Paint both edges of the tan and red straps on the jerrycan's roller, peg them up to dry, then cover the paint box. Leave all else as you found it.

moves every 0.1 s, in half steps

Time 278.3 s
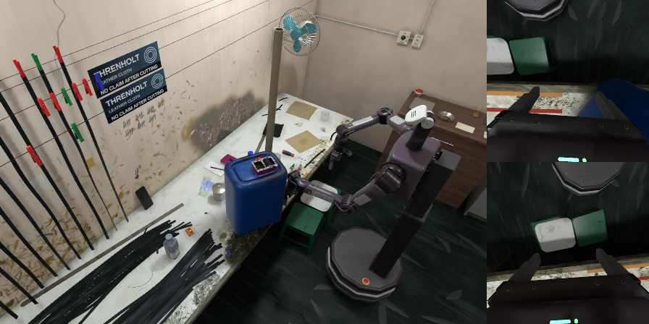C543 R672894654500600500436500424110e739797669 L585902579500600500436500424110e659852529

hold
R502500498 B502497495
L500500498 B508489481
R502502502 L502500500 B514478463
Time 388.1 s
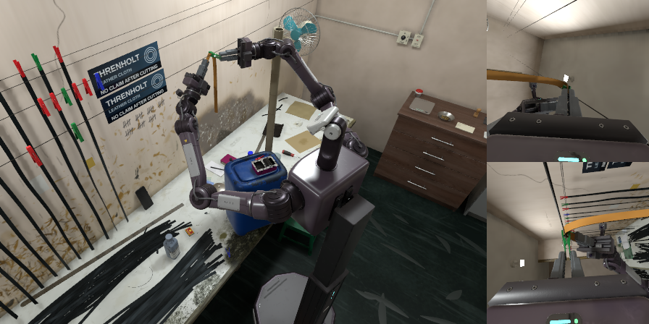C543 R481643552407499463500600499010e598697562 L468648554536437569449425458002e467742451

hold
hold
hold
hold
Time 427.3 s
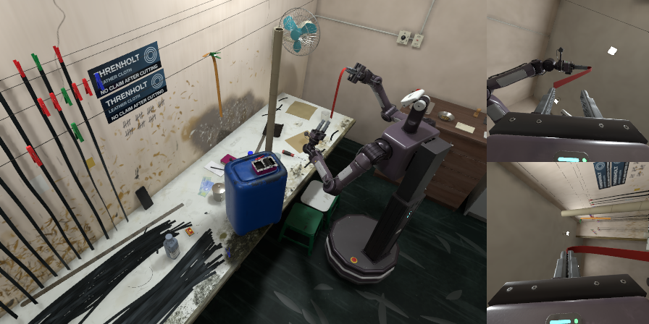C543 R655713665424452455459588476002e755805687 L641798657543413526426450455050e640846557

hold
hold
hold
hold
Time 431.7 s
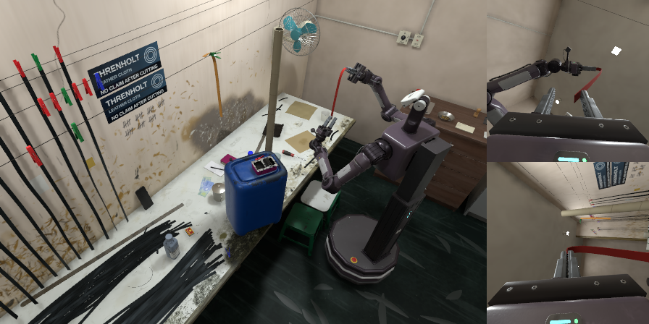C543 R655713665424452455459588476002e755805687 L652795662543413526426450455050e638845560

L497500495
L499500496
hold
hold
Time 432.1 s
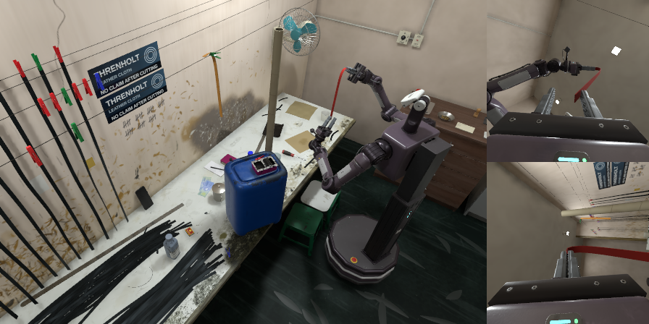C543 R655713665424452455459588476002e755805687 L652795662543413526426450455050e638845560

hold
hold
L502502498500500500460
L502502498500500500460
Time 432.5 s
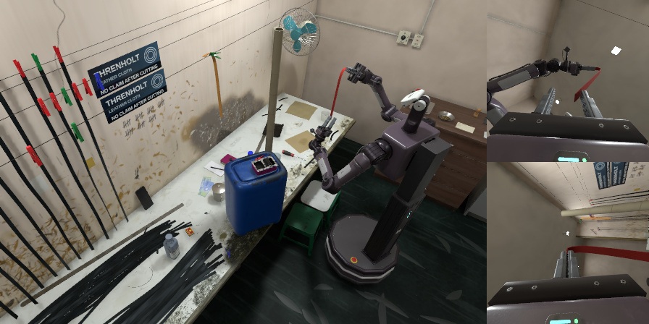C543 R655713665424452455459588476002e755805687 L652795662543413526426450455050e638845560

L502500498500500500460
L502500500500500500460
L502502498500500500468
L502502498
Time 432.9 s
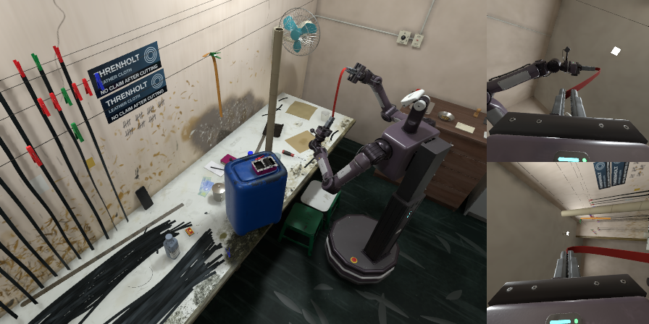C543 R655713665424452455459588476002e755805687 L652795662543413526426450455010e638845560

hold
hold
hold
hold
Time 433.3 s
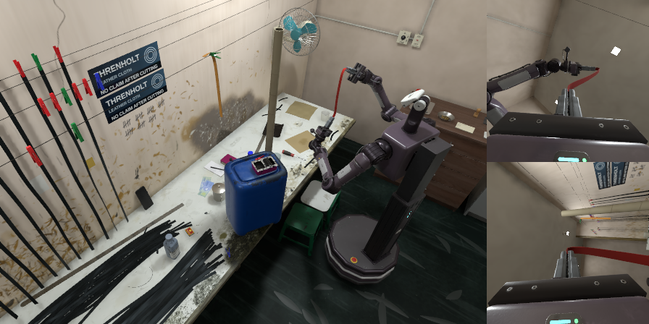C543 R655713665424452455459588476002e755805687 L652795662543413526426450455002e638845560

hold
hold
hold
hold
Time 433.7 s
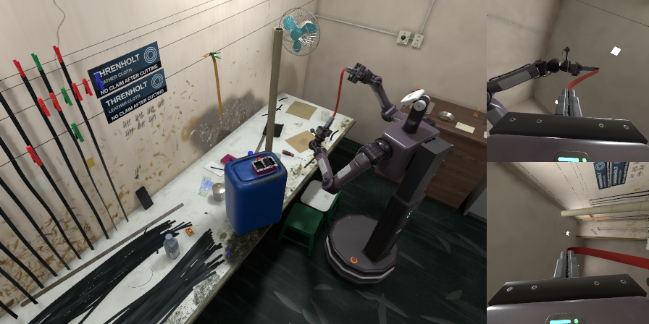C543 R655713665424452455459588476002e755805687 L652795662543413526426450455002e638845560

hold
hold
hold
hold
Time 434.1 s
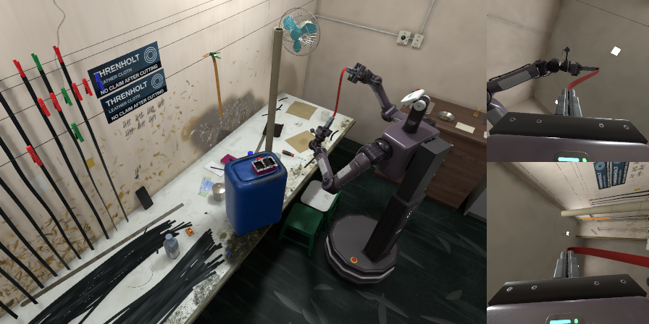C543 R655713665424452455459588476002e755805687 L652795662543413526426450455002e638845560

hold
hold
hold
hold
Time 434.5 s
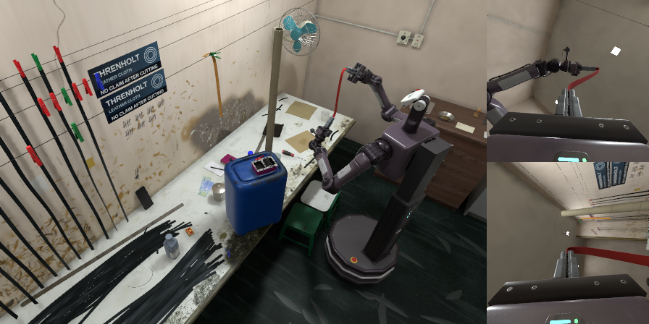C543 R655713665424452455459588476002e755805687 L652795662543413526426450455002e638845560

hold
hold
hold
R519526519487506492500 L477502503485498490500
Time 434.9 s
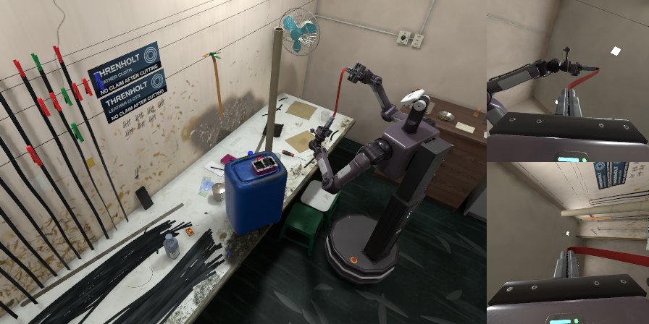C543 R655713665424452455459588476002e755805687 L652795662543413526426450455002e638845560

R536552540474514484500 L453504505469496479500e496494457
R553570552465518480500 L445504506460496472500e493488442
R560578558459518480500e568578476 L442504507456498467500
R561582562452516481500 L448506508454500467500
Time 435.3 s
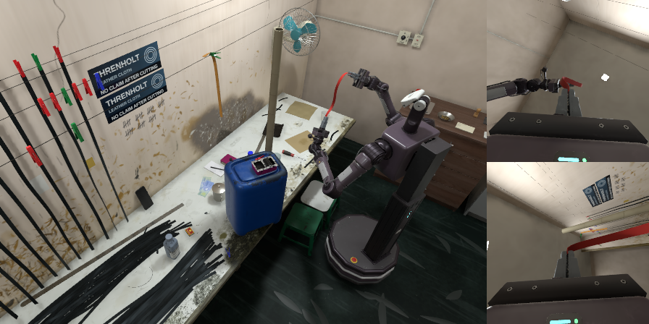C543 R665727677414455477467584458002e768820684 L640795664525418551417455468002e637843548

R561582562448512484500 L456502508454504469500
R562584560446510486500 L467498507456508471500
R562582560443508487500 L476494509456510471500
R561584562441508487500 L486488510454512473500
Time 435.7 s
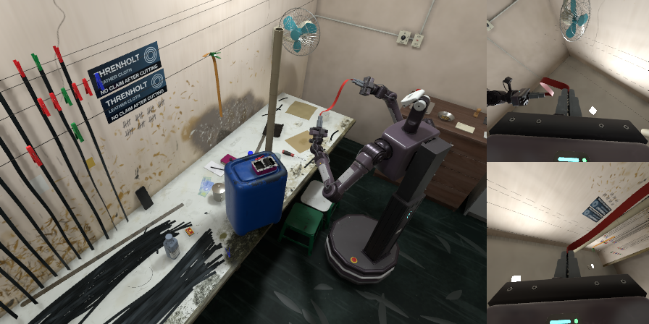C543 R679746690408461503471564429002e784834674 L631795666512436576407467486002e633835535

R563586562439510487500 L494480511453512475500
R563586562438512484500 L496472512451508476500
R564586560440512485500 L500468510447506476500
R564586560442516483500 L502462510447506476500
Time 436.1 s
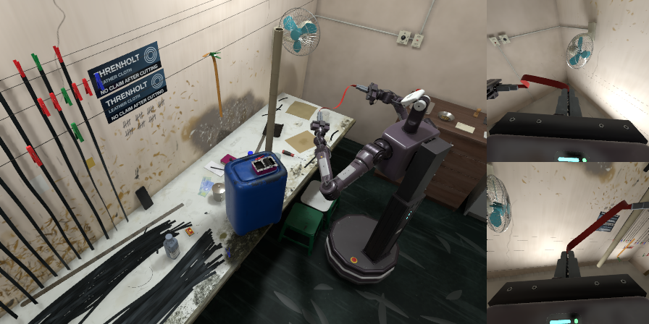C543 R693765704406478525469528409002e799839664 L630789669509467594401483503002e623817527

R560584558446518484500 L502460510449502476500
R550568546457516487500 L503464509458500482500
R538548532471514490500 L499474504470498487500e475418504
R523526520485508494500 L492486497483498491500
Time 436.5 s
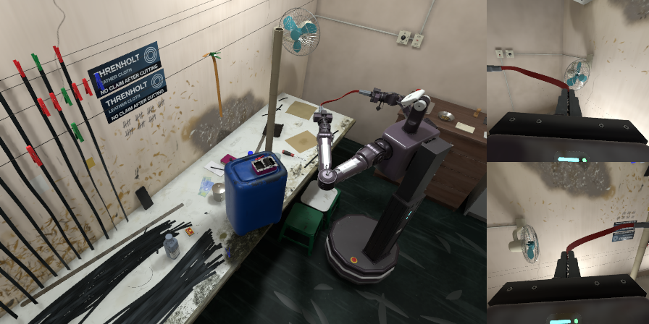C543 R704780715409498541459502409002e808838661 L631781671506498600400498506002e615796528

R515508508494502499500 L491496493
R508500503
hold
R506498503 L494500497
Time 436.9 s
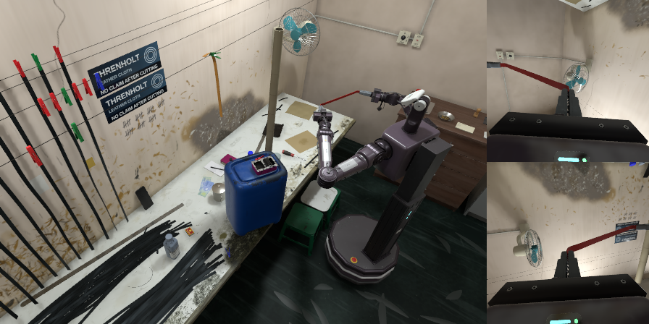C543 R705781716409500541459499409002e809838661 L630781670507500600400500507002e615794527

hold
hold
R504498501 L496502499
R502498500 L498502500e499506504
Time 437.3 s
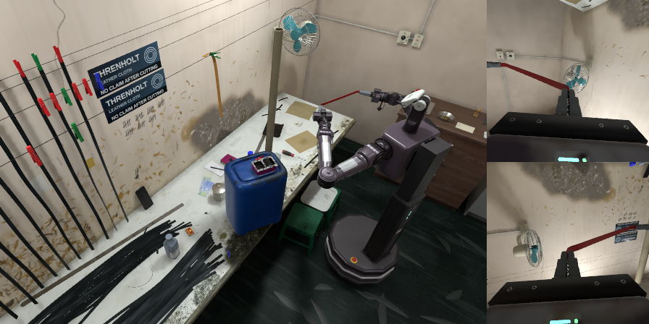C543 R705781716409500541459499409002e809838661 L630781670507500600400500507002e615794527

R502498500 Le501510506
L498500498
L498500498
hold
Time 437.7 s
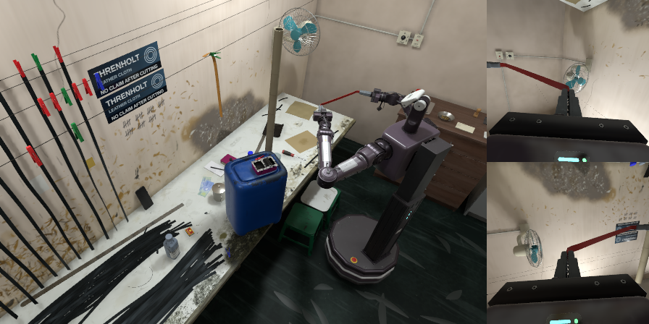C543 R705781716409500541459499409002e809838660 L630781671507500600400500507002e615795527

hold
hold
hold
B498502500
